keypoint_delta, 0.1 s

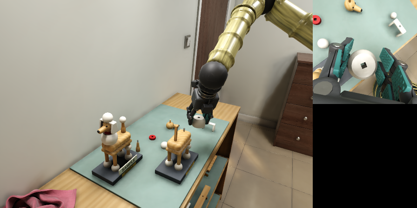R 172 391 730, -3 89 46, 100 -2 10, 53. Camera 549, 1 42 91, 100 -2 0

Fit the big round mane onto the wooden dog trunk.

R478472467501500496481501502
